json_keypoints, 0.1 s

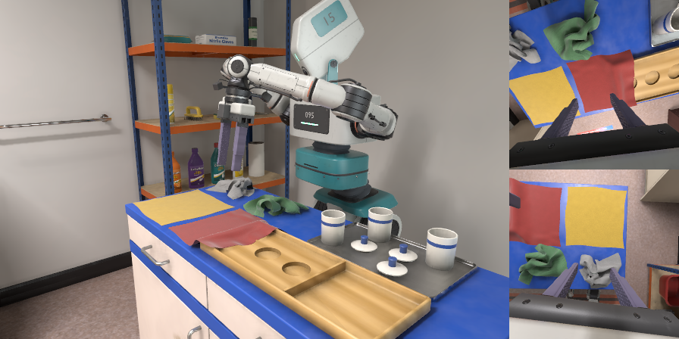R 438 -69 176, 17 0 -99, 0 -100 0, 77. L 567 172 176, 18 0 -98, 0 100 0, 77. Base. Camera 1010 1067 404, -49 -84 -24, -86 51 -1
{"right": {"points": [417.5, -68.3, 294.6, 438.0, -20.1, 176.2, 438.4, -117.1, 176.6]}, "left": {"points": [546.4, 172.4, 294.5, 567.4, 220.7, 176.3, 567.4, 123.7, 176.5]}, "base": [0.0, 0.0, 0.000]}

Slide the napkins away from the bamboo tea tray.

{"right": {"points": [417.1, -68.6, 294.8, 437.7, -20.2, 176.5, 438.1, -117.2, 176.7]}, "left": {"points": [546.0, 171.3, 294.6, 566.9, 219.8, 176.5, 567.0, 122.8, 176.5]}, "base": [5.6, 0.4, 0.061]}
